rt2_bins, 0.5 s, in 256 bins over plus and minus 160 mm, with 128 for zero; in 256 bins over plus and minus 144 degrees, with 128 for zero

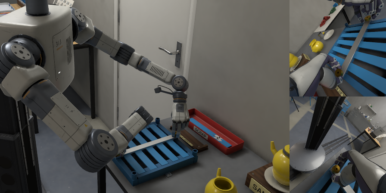R 309 54 820, 0 0 -100, -88 47 -1, 34, tips 15 22 124, 24 71 125, 7 72 125, -10 40 66, -21 39 60. L 531 247 821, 0 0 -100, -17 99 0, 19, tips 15 -30 123, 24 -63 125, 5 -64 125, -10 -43 56, -22 -42 51. Base. Camera 569 -1024 1663, -13 88 -47, 98 17 5

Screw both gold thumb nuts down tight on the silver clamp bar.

0 128 128 128 128 128 183 192 128 133 128 128 125 128 128 125 128 128 128 128 128 128 128 129 128 128 128 127 73 242 128 128 128 128 128 128 128 128 128 128 128 128 128 128 128 128 128 128
